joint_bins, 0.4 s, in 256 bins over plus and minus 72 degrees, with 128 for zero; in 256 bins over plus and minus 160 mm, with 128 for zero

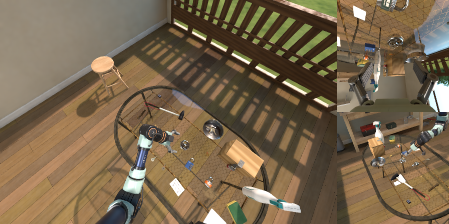R joints -44 -6 109 -42 -97 80, 332 110 127, 49 -44 -75, 68 73 1, 96. Torso joints 304. Base. Camera 231 50 842, 21 34 -92, 85 -53 0

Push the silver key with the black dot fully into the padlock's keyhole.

126 128 130 126 126 129 255 128 128 128 128
